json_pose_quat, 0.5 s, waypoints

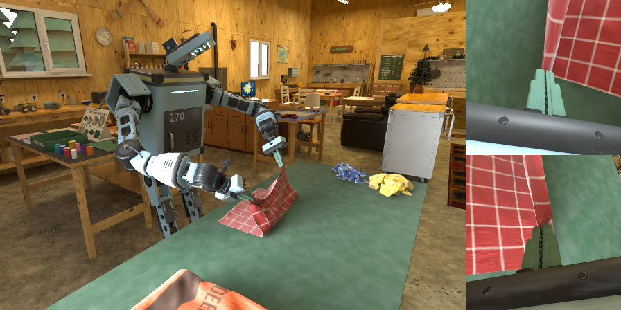R 609 -182 929, 32 75 -58, 82 8 57, 2. L 559 158 954, 56 -29 -77, -82 -9 -56, 1. Base. Camera 1130 -949 1374, -59 76 -29, 79 61 -2
{"right": {"position": [0.609, -0.182, 0.929], "rotation": [0.091, -0.506, -0.730, -0.450], "gripper": 0.002}, "left": {"position": [0.559, 0.158, 0.954], "rotation": [0.104, -0.666, 0.666, -0.319], "gripper": 0.001}, "base": [0.000, 0.000, 0.000]}

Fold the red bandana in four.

{"right": {"position": [0.576, -0.187, 0.903], "rotation": [0.076, -0.494, -0.732, -0.464], "gripper": 0.000}, "left": {"position": [0.520, 0.154, 0.923], "rotation": [0.122, -0.658, 0.664, -0.332], "gripper": 0.000}}
